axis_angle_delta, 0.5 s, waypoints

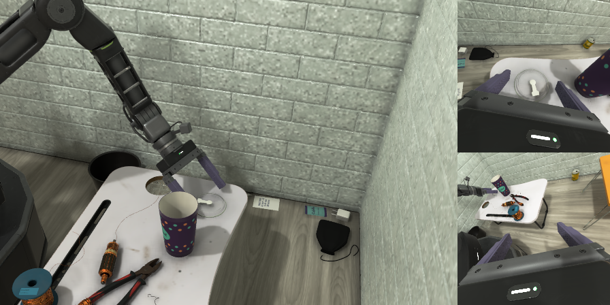R 441 -70 466, 16 76 -63, 93 -33 -16, 110. L 317 675 288, 71 30 -64, 39 -92 0, 110. Camera 1058 241 1073, -67 45 -60, 53 85 4

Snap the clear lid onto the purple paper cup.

right position: 0.0 0.0 0.0; rotation: 0.78 -0.63 0.07 0.1
left position: 0.9 0.4 -1.4; rotation: -0.59 0.57 -0.57 0.1; gripper: 8.2
